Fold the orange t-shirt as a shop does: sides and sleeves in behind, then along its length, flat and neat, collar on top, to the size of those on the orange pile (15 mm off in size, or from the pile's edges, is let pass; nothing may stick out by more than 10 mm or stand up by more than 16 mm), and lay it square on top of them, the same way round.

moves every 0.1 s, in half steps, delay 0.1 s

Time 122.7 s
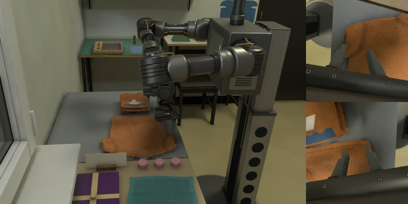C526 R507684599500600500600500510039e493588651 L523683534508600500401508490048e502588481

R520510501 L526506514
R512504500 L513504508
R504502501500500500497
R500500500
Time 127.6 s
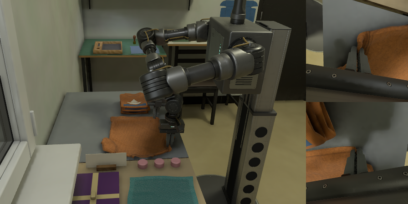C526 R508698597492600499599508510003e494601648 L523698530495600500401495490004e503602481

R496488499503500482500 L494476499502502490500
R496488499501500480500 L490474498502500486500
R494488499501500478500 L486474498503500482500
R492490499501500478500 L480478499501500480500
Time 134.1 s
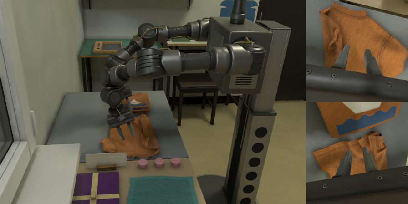C526 R470685594535594503593465509027e494589621 L475683525531595503406531490035e498586493

R454492495498500524500 L444492495496500524504
R454500497496500524500 L442496497497500522500
R454502497496500526500 L439498498499500522500
R458504497498500524500 L445500499499500520500
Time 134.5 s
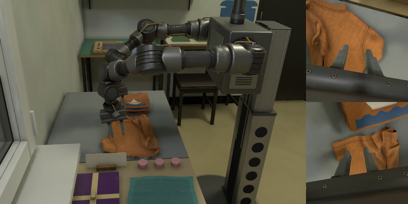C526 R459683593516599501598484510030e493585626 L461681524513599501401513490039e498583494

R462504498499500520503 L454500499499500518500
R470504497499500516500 L464500498498500514500
R478504499498500512500 L474500500498500510500
R490502500499500508500 L486500502499500506500
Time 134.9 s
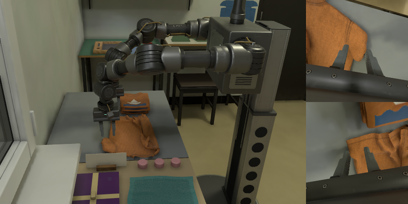C526 R452683592503600500599497510033e493585628 L452681524502600500401502490039e498583495

hold
hold
hold
hold
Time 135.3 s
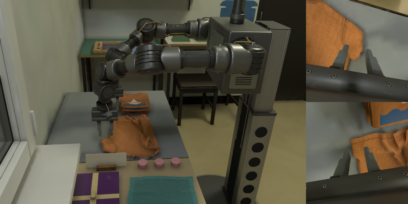C526 R451684593500600500600500510033e493585629 L451681524500600499401500490039e498583495

hold
hold
R508500501500500500505 L510498504
R514500500500500500515 L519496505
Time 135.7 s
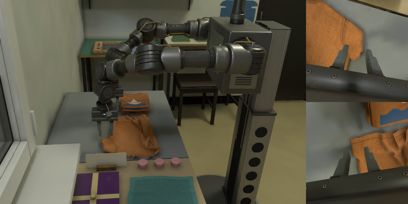C526 R452684593500600500600500510033e493585629 L452681525500600499401500490039e498583495

R524500500 L531496507
R531500499500500500518 L541496511502500500496
R536500500500500498500 L548496514
R538500500500500498510 L552496514500502500494e506490475
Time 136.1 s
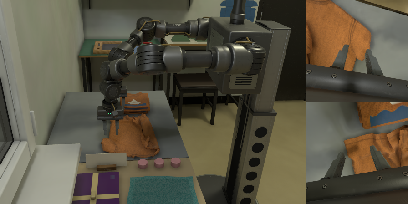C526 R458684592501600500600499510059e492584633 L460680527500600500401500489039e499581489

R536502500 L554498515e505490481
R536504502500500498507e499492518 L555500513e503492482
R536502502e497492516 L555500513
R532502501500500498505e498496514 L552500514500500500496
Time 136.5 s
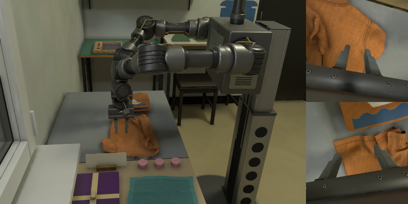C526 R465684593501600500600499510076e492583637 L471680529499600500400499490033e500580485

R531504499e498500512 L554500515
R530506501498500498504 L555500513
R528506500 L555502513
R528506500500500498504 L554504515500502498496
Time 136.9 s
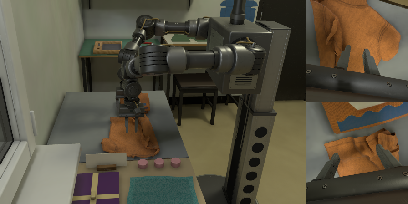C526 R471685593502600500600498510085e492583639 L481680532499600500400499490029e501580483

R526508500 L554506515
R524510502501500496500 L553508512500502500500
R524514502 L553512512500504500500
R520520501 L550514514500506498497e497508508
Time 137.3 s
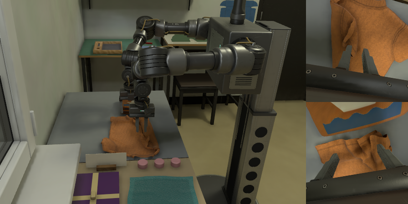C526 R477687593504600500599496510089e492585641 L493682535499600500400499492025e501582483

R514530500 L537520512500506498500
R508538501500500500503 L521524507500508500500
R502536500 L510522502500508500500
R500526498 L504516501500506500500
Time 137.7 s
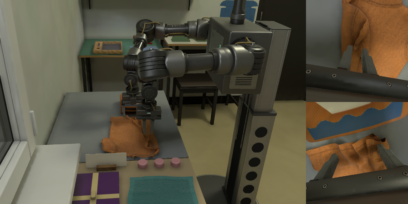C526 R479694593504600500599496510092e492588640 L499685537500600500400500497022e500584485

R500514498
R502504500
R502500502500500500497
L500500500
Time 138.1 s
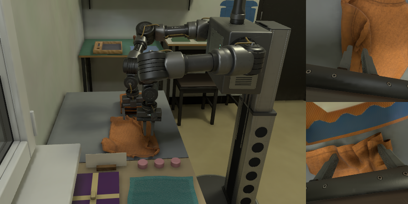C526 R479696593504600500599496510092e492591640 L499687537500600500400500499022e500586485

R500500500
hold
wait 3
R500502500500500500503
R500504500
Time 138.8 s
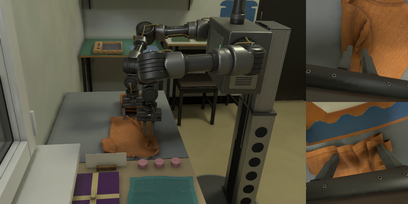C526 R479696593504600500599496510089e492591640 L499687537500600500400500499022e500586485

R500506500
R500504500500500500497
R500504500
R500504500
